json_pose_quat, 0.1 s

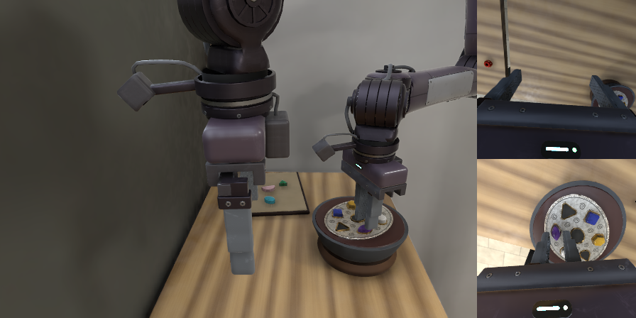R 294 -17 108, 0 0 -100, 32 -95 0, 20. L 486 194 259, 0 0 -100, 0 -100 0, 110. Base. Camera 457 473 461, 10 -90 -42, -99 -8 -7
{"right": {"position": [0.294, -0.017, 0.108], "rotation": [0.001, 0.987, 0.161, -0.001], "gripper": 0.020}, "left": {"position": [0.486, 0.194, 0.259], "rotation": [0.001, 1.000, 0.000, -0.001], "gripper": 0.110}, "base": [0.000, 0.000, 0.000]}

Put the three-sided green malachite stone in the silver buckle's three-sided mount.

{"right": {"position": [0.300, -0.029, 0.123], "rotation": [0.002, 0.987, 0.159, -0.001], "gripper": 0.027}, "left": {"position": [0.486, 0.195, 0.259]}}
